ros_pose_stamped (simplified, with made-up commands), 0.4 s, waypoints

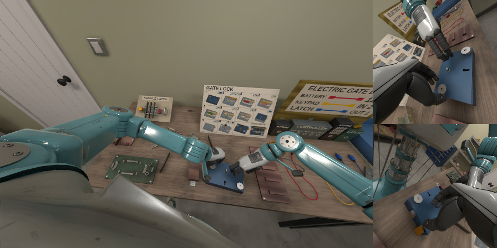R 394 -91 76, 0 0 -100, -54 84 -1, 44, tips 15 17 124, 21 76 125, 4 76 125. L 375 34 73, 1 0 -100, -83 56 -1, 39, tips 16 -20 125, 21 -74 125, 4 -74 125. Base. Camera 104 35 620, 59 30 -75, 45 -89 0
right_pose: {position: {x: 0.3938, y: -0.0907, z: 0.0763}, orientation: {x: -0.281, y: 0.960, z: -0.002, w: 0.001}}
right_gripper: {position: 0.0440}
right_thumb: {thumb_x: 0.0148, thumb_y: 0.0172, thumb_z: 0.1244}
right_index: {index_x: 0.0213, index_y: 0.0759, index_z: 0.1252}
right_middle: {middle_x: 0.0040, middle_y: 0.0763, middle_z: 0.1253}
left_pose: {position: {x: 0.3754, y: 0.0336, z: 0.0726}, orientation: {x: -0.469, y: 0.883, z: -0.001, w: 0.003}}
left_gripper: {position: 0.0388}
left_thumb: {thumb_x: 0.0156, thumb_y: -0.0199, thumb_z: 0.1247}
left_index: {index_x: 0.0211, index_y: -0.0739, index_z: 0.1252}
left_middle: {middle_x: 0.0037, middle_y: -0.0735, middle_z: 0.1253}
base: {forward: 0.0000, left: 0.0000, turn_left: 0.000}

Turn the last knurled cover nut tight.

right_pose: {position: {x: 0.3987, y: -0.0871, z: 0.0763}, orientation: {x: -0.294, y: 0.956, z: -0.002, w: 0.001}}
right_gripper: {position: 0.0429}
right_thumb: {thumb_x: 0.0148, thumb_y: 0.0192, thumb_z: 0.1244}
right_index: {index_x: 0.0212, index_y: 0.0760, index_z: 0.1254}
right_middle: {middle_x: 0.0040, middle_y: 0.0760, middle_z: 0.1252}
left_pose: {position: {x: 0.3679, y: 0.0310, z: 0.0726}, orientation: {x: -0.477, y: 0.879, z: -0.001, w: 0.003}}
left_gripper: {position: 0.0325}
left_thumb: {thumb_x: 0.0146, thumb_y: -0.0269, thumb_z: 0.1247}
left_index: {index_x: 0.0211, index_y: -0.0699, index_z: 0.1252}
left_middle: {middle_x: 0.0037, middle_y: -0.0685, middle_z: 0.1253}
